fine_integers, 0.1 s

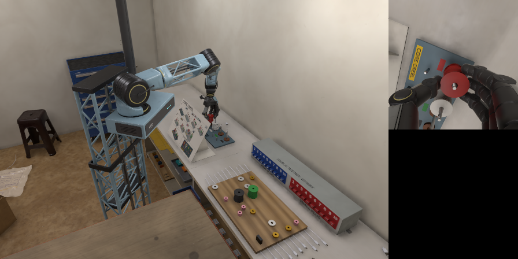R 207 795 90, -1 -1 -100, 42 91 -1, 43, tips 0 -32 176, 30 24 177, 0 35 179, -30 23 176. Base. Camera 758 -1016 1156, -30 79 -53, 94 34 -2
20665,79474,8973,-6662,-30639,112,4328,0,-3173,17608,3034,2400,17670,0,3485,17888,-3034,2343,17649,0,0,0

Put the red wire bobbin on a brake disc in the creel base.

20758,79473,7326,-6666,-30641,31,2822,0,-2204,17380,3034,2476,17682,0,1922,17496,-3034,2330,17655,1,1,3
